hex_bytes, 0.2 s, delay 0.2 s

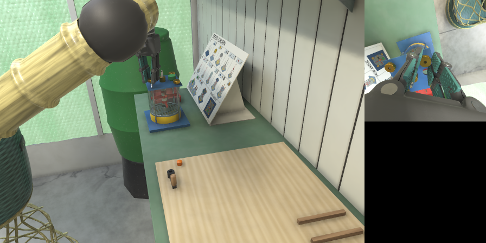R -135 346 1002, 0 100 1, -94 0 34, 22. Base. Camera 555, -3 47 88, 100 6 0

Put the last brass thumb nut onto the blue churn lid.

802804832800800800E11800800800
